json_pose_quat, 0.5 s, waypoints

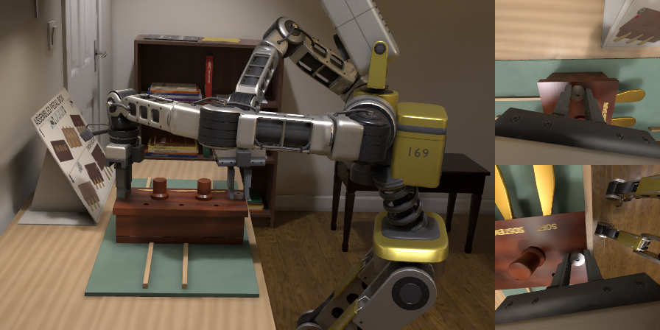R 333 112 114, 0 0 -100, -91 -41 0, 25. L 589 190 113, 0 0 -100, 5 -100 0, 24. Base. Camera 27 1531 614, 19 -94 -28, -98 -21 5
{"right": {"position": [0.333, 0.112, 0.114], "rotation": [0.001, -0.839, 0.544, 0.001], "gripper": 0.025}, "left": {"position": [0.589, 0.190, 0.113], "rotation": [0.001, 1.000, 0.024, 0.000], "gripper": 0.024}, "base": [0.000, 0.000, 0.000]}

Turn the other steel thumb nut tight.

{"right": {"position": [0.333, 0.113, 0.114], "rotation": [0.001, -0.793, 0.609, 0.001], "gripper": 0.018}, "left": {"position": [0.589, 0.190, 0.114], "rotation": [0.001, 0.998, -0.055, 0.000], "gripper": 0.018}}
